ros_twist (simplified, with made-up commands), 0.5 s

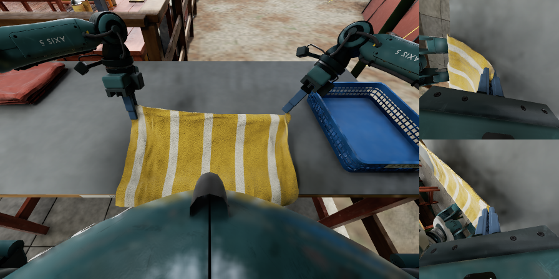R 490 -230 898, -22 54 -81, 68 -51 -52, 3. L 469 219 894, -28 -1 -96, 96 0 -28, 3. Base. Head 0 52. Camera 104 0 1241, 62 0 -79, 0 -100 0

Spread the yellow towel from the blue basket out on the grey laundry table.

right_twist: {linear: {x: 0.057, y: -0.001, z: -0.040}, angular: {x: -0.01, y: -0.04, z: -0.15}}
right_gripper: {position: 0.000}
left_twist: {linear: {x: 0.054, y: -0.001, z: -0.035}, angular: {x: 0.00, y: -0.11, z: 0.00}}
left_gripper: {position: 0.000}
cmd_vel: {linear: {x: 0.000, y: 0.000}, angular: {z: 0.000}}
head: {pan: 0.00, tilt: 0.00}
